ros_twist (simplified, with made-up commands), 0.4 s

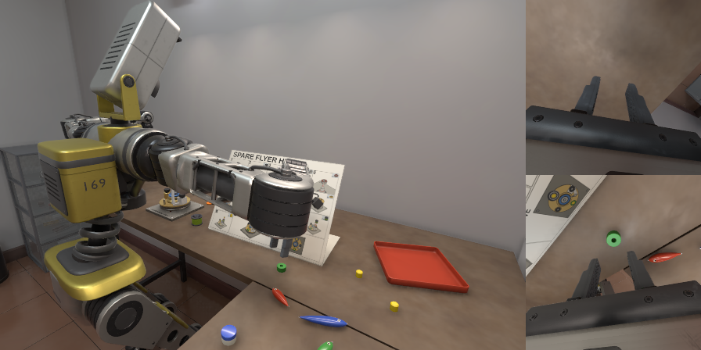R 246 -370 68, -16 7 -98, -37 -93 -1, 42. L 380 514 146, 0 0 -100, -32 95 0, 40. Base. Camera -273 -723 453, 75 60 -28, 63 -78 1

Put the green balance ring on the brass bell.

right_twist: {linear: {x: -0.001, y: -0.013, z: -0.032}, angular: {x: 0.01, y: 0.01, z: 0.00}}
right_gripper: {position: 0.042}
left_twist: {linear: {x: 0.000, y: 0.000, z: 0.000}, angular: {x: 0.00, y: 0.00, z: 0.00}}
left_gripper: {position: 0.040}
cmd_vel: {linear: {x: 0.000, y: 0.000}, angular: {z: 0.000}}
